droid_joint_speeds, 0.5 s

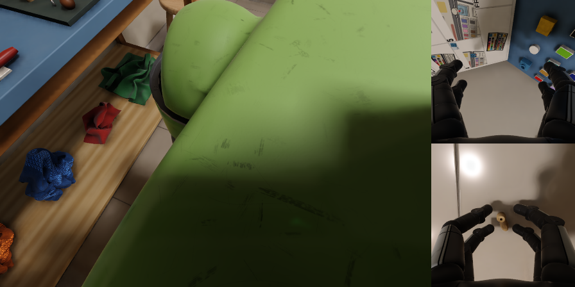R joints 82 -8 28 60 151 96 65, 134 -560 43, 0 -1 -100, 100 8 0, 31, tips 18 -23 147, 18 24 146, -18 23 146, -18 -23 147. L joints -14 80 56 18 20 -146 48, 649 201 899, 61 44 -66, -76 10 -64, 125, tips 18 70 147, 18 -70 146, -18 -70 147, -18 70 147. Torso joints 108. Base. Head -77 66. Camera 46 -59 931, 9 -40 -91, -97 -23 0

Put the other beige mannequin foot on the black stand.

[-0.02, 0.01, -0.05, 0.01, 0.00, -0.03, 0.44, 0.76, 0.000, 0.000, 0.000, 0.000, 0.000, 0.000, 0.000, 0.000, 0.000, 0.000, 0.000, 0.000, 0.00, 0.00, 0.00, 0.00, 0.00, 0.00, 0.00, 0.01, 0.000, 0.000, 0.000, 0.000, 0.000, 0.000, 0.000, 0.000, 0.000, 0.000, 0.000, 0.000, 0.000, 0.000, 0.000, 0.000, 0.00, 0.00]
